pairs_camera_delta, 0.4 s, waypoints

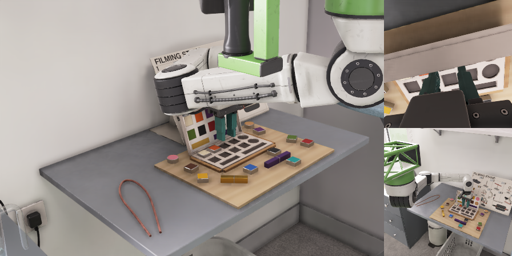R 101 18 1370, 5 92 39, 77 -29 57, 31. Base. Camera 609, -5 -92 -39

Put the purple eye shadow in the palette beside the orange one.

position x=+92 y=-36 z=+78 rotation rx=+0.5 ry=+7.4 rz=+3.3 grip=+7 | base forward=+0 left=+0 turn_left=+0.0
